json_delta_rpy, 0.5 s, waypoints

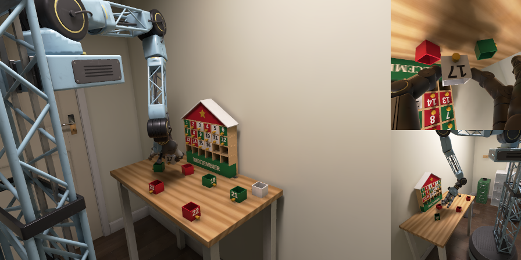R 577 108 121, 57 35 -74, -32 93 19, 46, tips 0 -36 176, 30 103 172, 0 33 178, -30 109 170. Camera -294 -697 562, 78 57 -25, 57 -82 -7

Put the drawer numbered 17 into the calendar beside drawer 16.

{"arm": {"position": {"x": 49.6, "y": -123.8, "z": 30.0}, "rotation": {"roll": 0.3, "pitch": -6.4, "yaw": -13.2}, "grip": 0.20, "thumb": {"thumb_x": 0.0, "thumb_y": 12.8, "thumb_z": -2.8}, "index": {"index_x": 0.0, "index_y": -8.9, "index_z": 4.3}, "middle": {"middle_x": 0.0, "middle_y": -19.3, "middle_z": -4.8}, "ring": {"ring_x": 0.0, "ring_y": -0.8, "ring_z": 0.2}}}
